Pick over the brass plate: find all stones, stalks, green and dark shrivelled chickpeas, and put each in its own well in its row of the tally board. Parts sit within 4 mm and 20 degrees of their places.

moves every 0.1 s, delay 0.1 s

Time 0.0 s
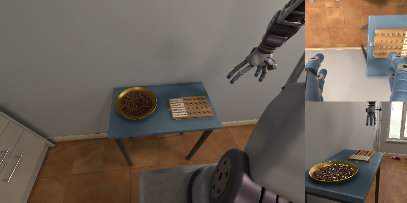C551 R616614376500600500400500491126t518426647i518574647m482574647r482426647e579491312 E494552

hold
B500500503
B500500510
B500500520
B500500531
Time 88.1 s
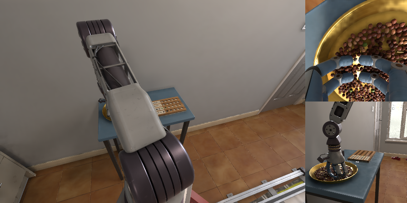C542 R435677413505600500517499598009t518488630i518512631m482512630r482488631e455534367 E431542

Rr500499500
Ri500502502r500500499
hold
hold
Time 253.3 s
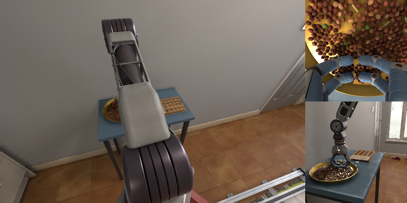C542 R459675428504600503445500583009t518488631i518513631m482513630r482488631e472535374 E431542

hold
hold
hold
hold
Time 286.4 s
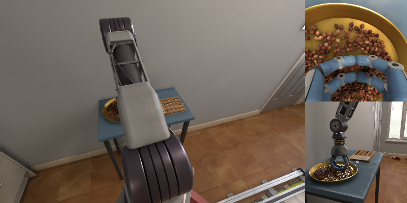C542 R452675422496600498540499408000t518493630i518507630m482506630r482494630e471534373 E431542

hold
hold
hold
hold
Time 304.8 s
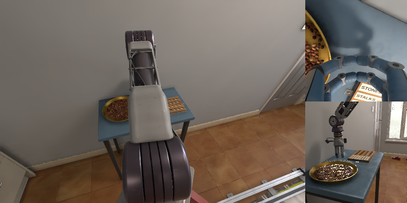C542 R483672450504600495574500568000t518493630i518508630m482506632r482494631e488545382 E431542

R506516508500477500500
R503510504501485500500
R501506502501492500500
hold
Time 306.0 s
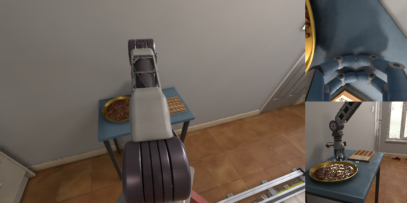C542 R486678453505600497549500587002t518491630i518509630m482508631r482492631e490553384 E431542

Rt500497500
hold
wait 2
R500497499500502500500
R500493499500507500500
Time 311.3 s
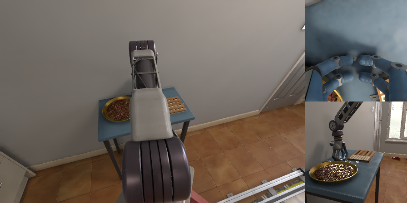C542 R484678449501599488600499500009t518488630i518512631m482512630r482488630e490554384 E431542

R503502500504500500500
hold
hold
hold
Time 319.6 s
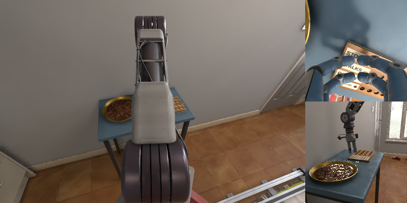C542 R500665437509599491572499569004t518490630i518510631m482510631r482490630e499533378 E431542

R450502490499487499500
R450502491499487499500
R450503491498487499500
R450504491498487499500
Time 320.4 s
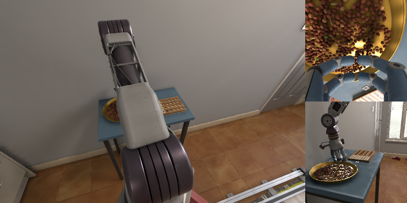C542 R456668429517598493539500592004t518490630i518510631m482510631r482490630e469535374 E431542

R463506492500492499500
R473507495500495499500
R482507497500497500500
R491504498
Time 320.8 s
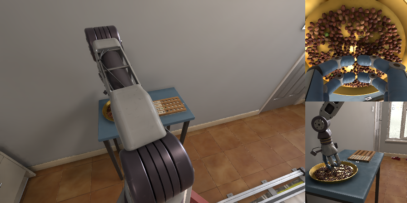C542 R442670427519598495529499596004t518490630i518510631m482510631r482490630e458540371 E431542

hold
R500500500
hold
hold
R501505501500499500500
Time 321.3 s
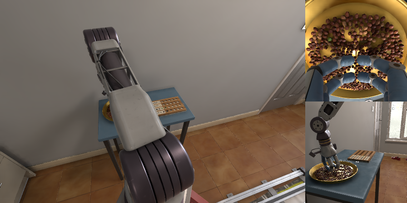C542 R441671426519598495528500596004t518490630i518510631m482510631r482490630e457541371 E431542

R501509501500498500500
R501510500500498500500
R501508500
R501507500
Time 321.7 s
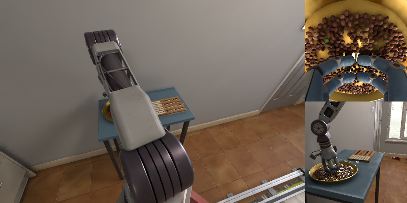C542 R441674426519598495526500597004t518490630i518510631m482510631r482490630e457543371 E431542

R500505500
R500504500
R500503500
hold
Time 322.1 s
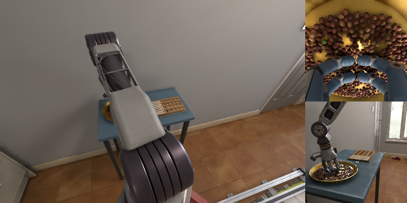C542 R441676427519598495526500597003t518491630i518509630m482510631r482490630e457544372 E431542

R500502500
hold
Ri500502501
Rt500499501
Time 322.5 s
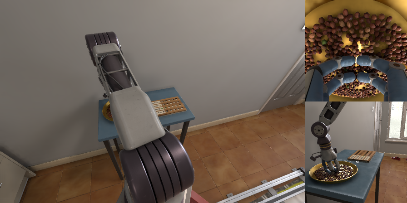C542 R441676427519598495526500597002t518491630i518509630m482510631r482490630e457545372 E431542

hold
Rt500499502i500502502
hold
hold
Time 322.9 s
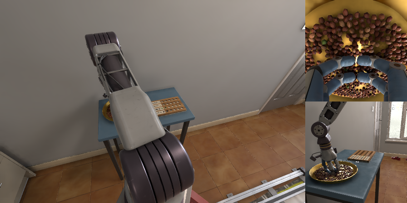C542 R441676427519598495526500597003t518491630i518510630m482510631r482490630e457545372 E431542

R501501499
R502500499
hold
R502501500t500499501
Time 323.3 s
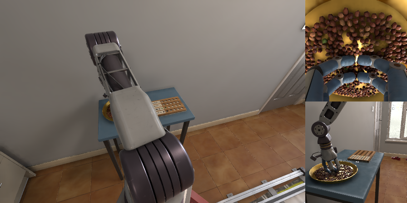C542 R441676426519598496526499597004t518490631i518510631m482510631r482490630e457544372 E431542

R502502500
R501503500
R500503499
hold
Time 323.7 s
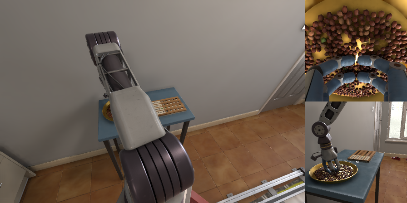C542 R442676427519598496526500597004t518491631i518510631m482510631r482490630e457544372 E431542

Rt500498501i500500501
hold
hold
hold
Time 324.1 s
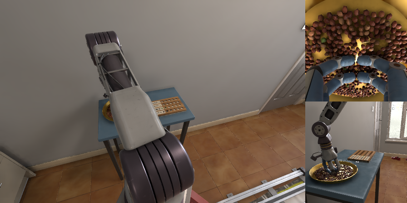C542 R442676427518598496526499597004t518490631i518510631m482510631r482490630e457544372 E431542

Ri500501500
hold
hold
Rt500502500i500497500m500497500r500503500
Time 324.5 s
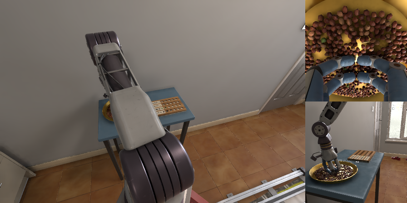C542 R442676427518598496526499597004t518490630i518510631m482510631r482490630e457544372 E431542

Rt500504500i500495500m500495500r500505500
hold
Rt500501501i500498501m500495500r500505500
Rt500498500i500501500m500494499r500506499
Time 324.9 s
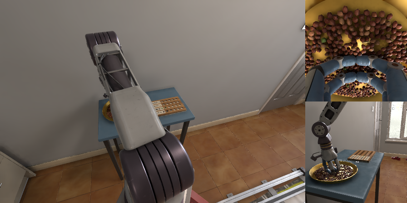C542 R442676426519598496526499597000t518493630i518507631m482506631r482493631e457544372 E431542

Rm500494499r500506499
Rt500501500i500498499m500497498r500503498
Rt500504499i500494498m500494495r500506495
Rm500493495r500507495
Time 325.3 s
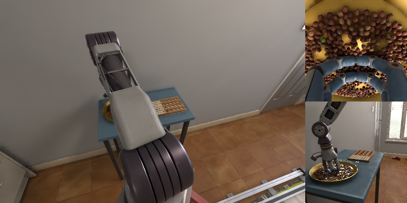C542 R442676426519598495526500597000t518492630i518507630m482506633r482494633e457544372 E431542

Ri500494497m500493495r500507495
hold
hold
R500499500
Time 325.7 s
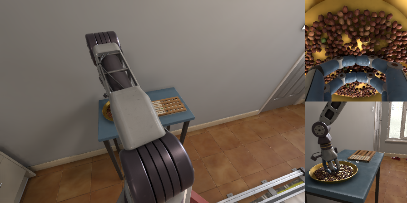C542 R442676426519598496526499597000t518493630i518507631m482506631r482494631e457544372 E431542

R500495500
R500492500
R500489500
R500488500
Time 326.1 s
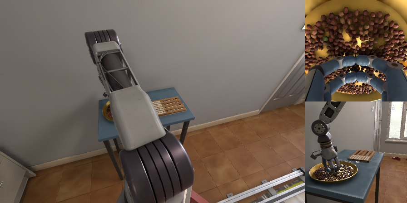C542 R442674426519598495526500597000t518493631i518507631m482506631r482494631e457543371 E431542

R500488500
R500493500
hold
R500500500
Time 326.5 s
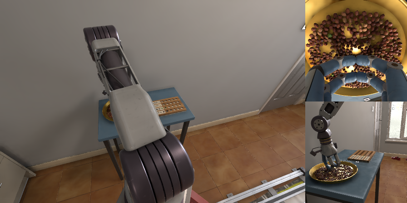C542 R442670426519598495526500597000t518493631i518507631m482506631r482494631e458539370 E431542

hold
R501499500
R508497501500498500500
R516495502500497500500
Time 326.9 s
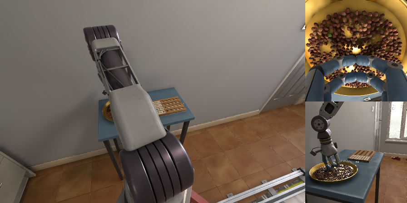C542 R442669426519598495526500597000t518493631i518507631m482506631r482494631e458539370 E431542

R526494503500495500500
R535495505500493500500
R543495506500492500500
R547496506500492500500
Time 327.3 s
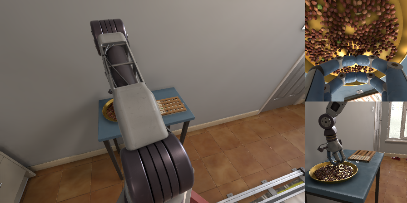C542 R455667428519598497517500599000t518493631i518507631m482506631r482494631e464535371 E431542

R549497506500493500500
R549497507500493500500
R549498507500492499500
R549499506500492499500
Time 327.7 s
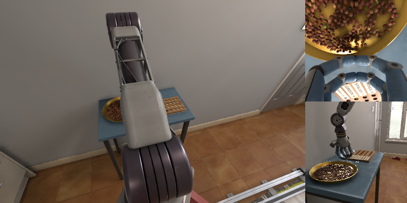C542 R474666431519598499507499600000t518493631i518507631m482506631r482494631e477530374 E431542

R548500506500492500500
R549501506500493500500
R548501507500493499500
R548501506500492499500
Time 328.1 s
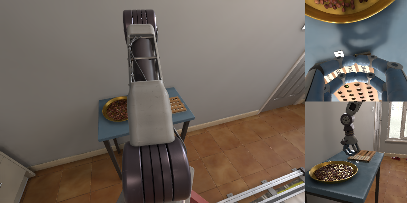C542 R498666433519598501494500600000t518493631i518507631m482506631r482494631e490529375 E431542

R548503506500492500500
R549505506500493500500
R547506507500493499500
R544507506500492499500
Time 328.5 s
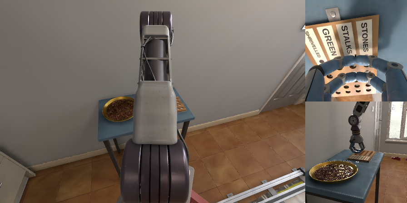C542 R519667436519598504482500598000t518493631i518507631m482506631r482494631e503530377 E431542

R536509504500493500500
R526510503500495500500
R515508503
R508506501500499499500
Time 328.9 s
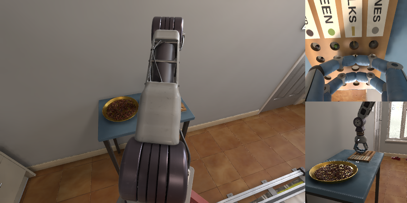C542 R532671438518598505474500597000t518493631i518507631m482506631r482494631e513534378 E431542

hold
R500501500
hold
hold
Rt500502499i500497498m500496498r500504498
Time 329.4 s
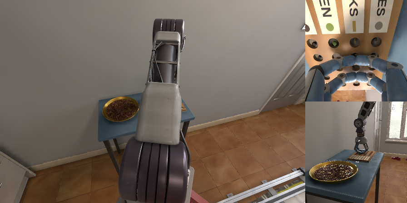C542 R535673438519598505473500596000t518493631i518507631m482506631r482494631e514535378 E431542

Rt500501500i500499500m500499500r500501500
Rt500499500i500501500m500501500r500499500
hold
Rt500498500i500502500m500501499r500499499
Rt500498500i500502500m500503499r500497499
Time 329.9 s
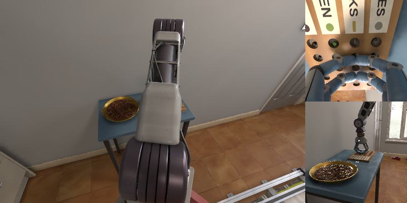C542 R534672438519598505473500596000t518492631i518507631m482507632r482493632e514535378 E431542

Ri500502500
hold
hold
hold
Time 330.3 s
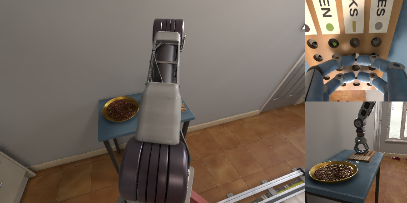C542 R534672438519598505473500596003t518490631i518509631m482510631r482490631e514535378 E431542

R496496501500499500500
R489493501500498500500
R479491501500497501500
R470491502500497501500
R462491503500497500500
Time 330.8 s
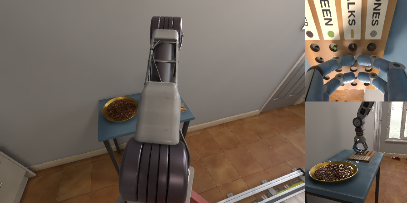C542 R530670439518598506470500595004t518490631i518510631m482510631r482490631e511533378 E431542

R455492503500497500500
R452494503500497500500
R452496504500497500500
R452497504500496500500
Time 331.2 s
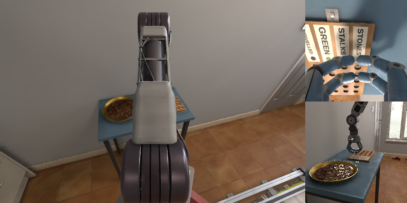C542 R511666440518598507466500594004t518490631i518510631m482510631r482490631e500530377 E431542

R452498503500496501500
R452500503500497501500
R452501504500497500500
R451501503500496500500
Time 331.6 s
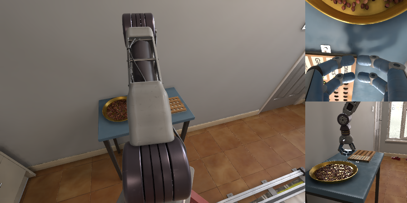C542 R490665442517598508461500592004t518490631i518510631m482510631r482490631e487531376 E431542

R452501503500496500500
R452503504500497501500
R453504504500497501500
R458505503501497500500
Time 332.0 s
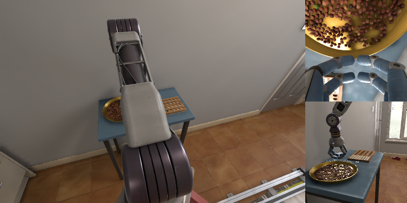C542 R471666443517598508456500590004t518490631i518510631m482510631r482490631e475536375 E431542

R464506502501498500500
R474507502500498501500
R483506501
R492504501
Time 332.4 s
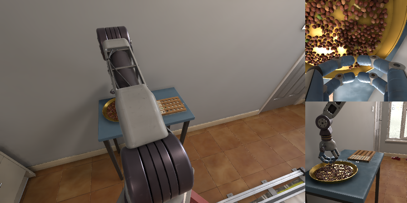C542 R453669445517598510453499588004t518490631i518510631m482510631r482490631e466541375 E431542

hold
hold
hold
R500505500501495497500
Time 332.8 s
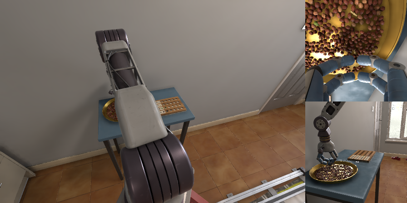C542 R451670445516598509453499588004t518490631i518510631m482510631r482490631e465543375 E431542

R500510500502490495500
R499512500502491496500
R500509500502494498500
R500507500
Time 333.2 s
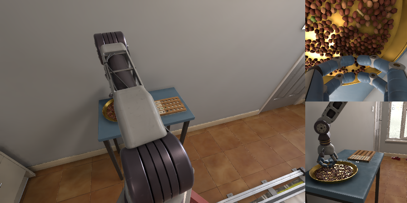C542 R451674445520597514443500582004t518490631i518510631m482510631r482490631e463545375 E431542

R500506500500499500500
R500505501
R501503500
hold
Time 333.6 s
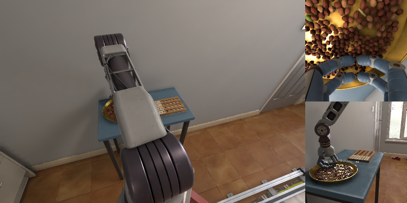C542 R451676445520597515441500581003t518490630i518509631m482510631r482490631e462547375 E431542

R500502500
hold
hold
Rt500499501
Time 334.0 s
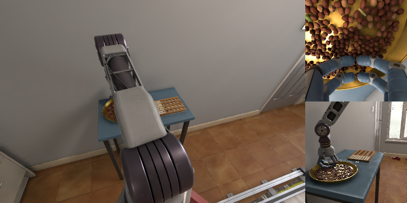C542 R451676445520597515441500581003t518491630i518509630m482510631r482490631e462547375 E431542

hold
Ri500501501
hold
hold
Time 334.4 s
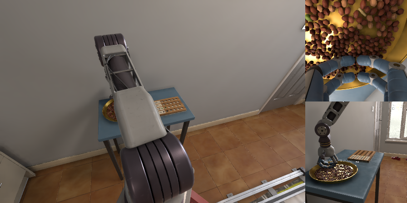C542 R451676445520597515441500581003t518491630i518509630m482510631r482490631e462547375 E431542

Rt500502501i500498501m500497500r500503500
Rt500504501i500495501m500495500r500505500
Rt500504500i500495500m500495500r500505500
Rt500499500i500501500m500495500r500505500
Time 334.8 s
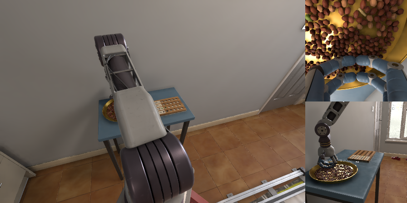C542 R451676445520597515441500581000t518493631i518507631m482507631r482493631e462547375 E431542

Ri500500499m500494499r500506499
Rm500494499r500506499
Rt500501499i500498499m500497497r500503497
Rt500503499i500495498m500494495r500506495
